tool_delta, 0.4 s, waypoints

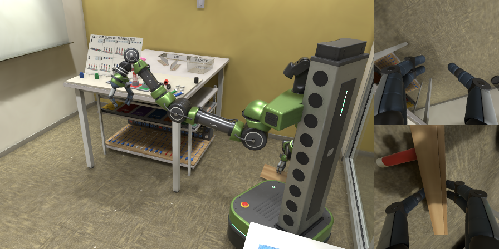R 749 1353 1897, -32 87 -37, -56 -49 -67, 30, tips 0 -24 144, 12 23 146, -12 23 146. L -315 570 1359, 0 100 0, -80 0 -60, 44, tips 0 31 145, 12 -30 146, -12 -30 146. Base. Camera 1437, 1 45 89, 100 -2 0

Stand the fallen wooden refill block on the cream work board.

R500508455535500500485t500533484i500473489m500473489 L500500500500500500499t500500500i500501500m500500500 B500500500
